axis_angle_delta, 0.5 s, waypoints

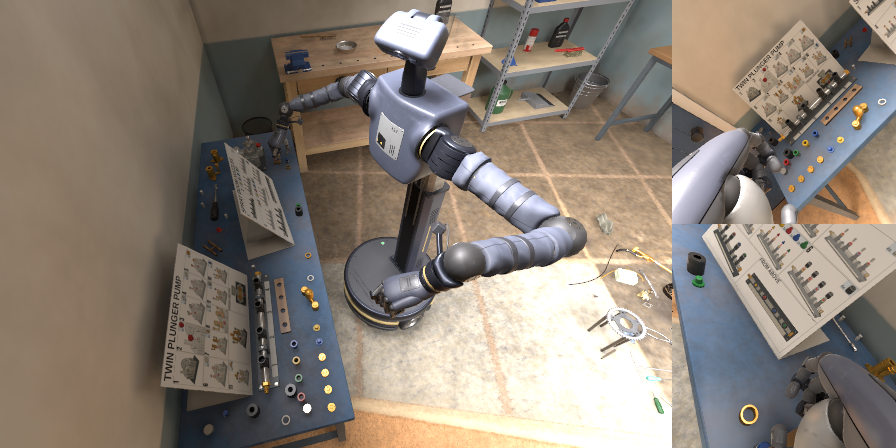R 328 -543 856, -3 11 -99, 91 42 2, 18, tips 17 24 106, 17 70 108, 6 43 74, -10 40 65, -22 39 59. L 420 460 1153, 0 0 -100, -88 48 0, 23, tips 17 -21 106, 16 -73 108, 6 -44 74, -10 -40 66, -21 -39 60. Base. Camera 685 697 1860, -29 -57 -77, -87 49 -4

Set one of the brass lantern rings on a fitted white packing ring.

right position: -0.9 2.2 -5.9; rotation: 0.08 0.09 0.99 4.9; gripper: 1.7; middle: 0.0 0.0 0.0; little: 0.0 0.0 -0.1
left position: 0.0 0.0 0.0; gripper: 2.3; thumb: 0.0 0.0 0.0; index: 0.0 0.0 0.0; middle: 0.0 0.0 0.0; ring: 0.0 0.0 0.0; little: 0.0 0.0 0.0
base: 0.0 0.0 0.0
